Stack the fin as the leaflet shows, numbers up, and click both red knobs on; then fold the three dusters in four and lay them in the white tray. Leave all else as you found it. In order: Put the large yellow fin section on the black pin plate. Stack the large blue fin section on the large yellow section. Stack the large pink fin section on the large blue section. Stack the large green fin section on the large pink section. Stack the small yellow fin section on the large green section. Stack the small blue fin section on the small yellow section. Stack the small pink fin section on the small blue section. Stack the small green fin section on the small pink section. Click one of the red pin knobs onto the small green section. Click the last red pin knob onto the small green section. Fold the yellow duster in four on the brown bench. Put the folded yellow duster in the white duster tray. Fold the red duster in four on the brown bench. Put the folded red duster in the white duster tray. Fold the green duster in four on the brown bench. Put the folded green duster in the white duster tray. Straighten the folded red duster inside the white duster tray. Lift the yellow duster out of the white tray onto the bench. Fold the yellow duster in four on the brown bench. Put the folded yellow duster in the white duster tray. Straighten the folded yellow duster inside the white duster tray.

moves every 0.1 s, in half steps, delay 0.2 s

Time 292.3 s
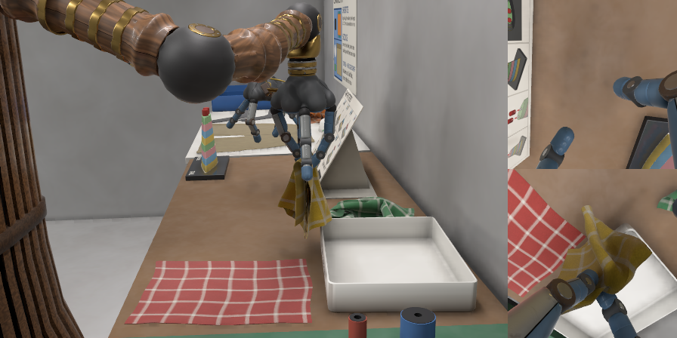C515 R525580549500600500600500495000t500496681i616500677m499515680r376500674e479520456 L508593687500600500439500421070t500545679i646500657m500455679r354500658e409527719

R522502493
R526502494e508490507
R529504492e509488509
R529506492
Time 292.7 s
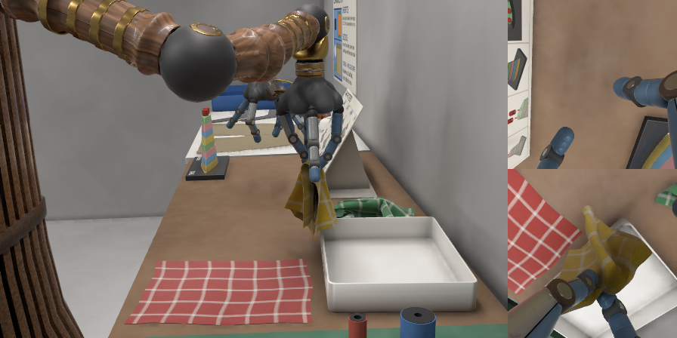C515 R529581548500600500600500496000t500496681i616500677m499515680r376500674e479519457 L508593687500600500439500421070t500545679i646500657m500455679r354500658e409527719

R529508492
R526512494
R522518495
R516524495
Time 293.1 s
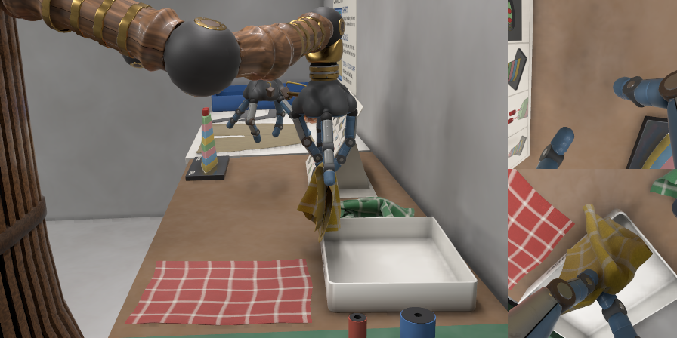C515 R536582547499600500600501496000t500496681i616500677m499515680r376500674e481518459 L508593687500600500439500421070t500545679i646500657m500455679r354500658e409527719

R514526495
R516526497
R516528497
R514528497e503504514
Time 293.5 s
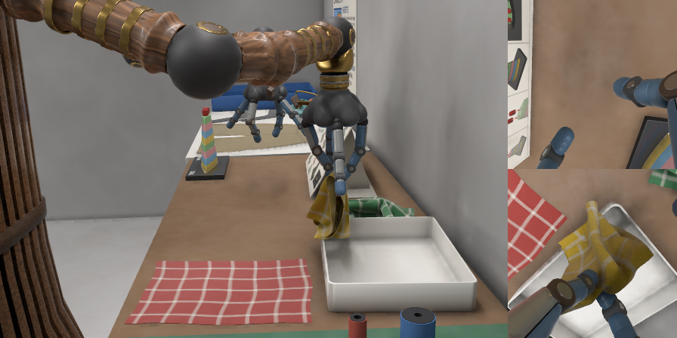C515 R541588546499600500600500495000t500496681i616500677m499515680r376500674e481519461 L508593687500600500439500421070t500545679i646500657m500455679r354500658e409527719

R514528497e503502512
R516526497
R518526497
R520524497
